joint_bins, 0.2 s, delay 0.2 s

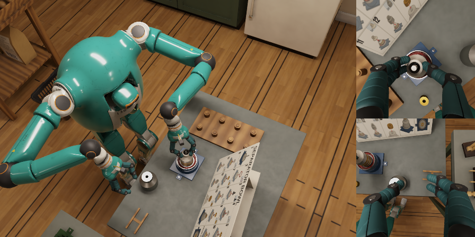R joints 54 88 -31 133 -102 75 -43, 432 -270 200, 47 13 -87, 26 -97 0, 46, tips 0 -32 145, 12 31 146, -12 31 147. L joints 85 37 -67 107 -122 85 -39, 491 -5 120, 41 -13 -90, -56 -82 -14, 25, tips 0 21 145, 12 -19 146, -12 -23 147. Torso joints 473. Base. Camera 950 -455 1397, -40 37 -84, 76 65 -7

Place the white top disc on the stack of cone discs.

128 128 128 128 128 128 128 93 128 128 128 128 128 128 128 128 128 127 128 127 128 127 127 128 21 128 128 128 128 128 128 128 128 128 128 128 128 128
